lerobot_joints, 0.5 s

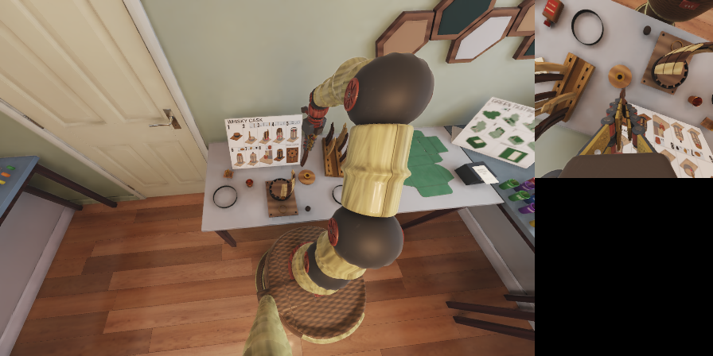R joints 18 8 30 94 -1 47 149, 548 -172 248, 1 -1 -100, -22 97 -1, 6. Torso joints 271. Base. Camera 42 172 945, 48 -13 -87, -26 -97 0
{"j1.pos": 18.2, "j2.pos": 8.1, "j3.pos": 30.2, "j4.pos": 93.6, "j5.pos": -0.7, "j6.pos": 47.3, "j7.pos": 149.3, "grip.pos": 4, "t1.pos": 270.8, "forward.pos": 0.0, "left.pos": 0.0, "turn_left.pos": 0.0}

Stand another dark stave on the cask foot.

{"j1.pos": 11.0, "j2.pos": -0.4, "j3.pos": 32.6, "j4.pos": 103.4, "j5.pos": 0.1, "j6.pos": 44.1, "j7.pos": 140.8, "grip.pos": 0, "t1.pos": 270.8, "forward.pos": 0.0, "left.pos": 0.0, "turn_left.pos": 0.0}
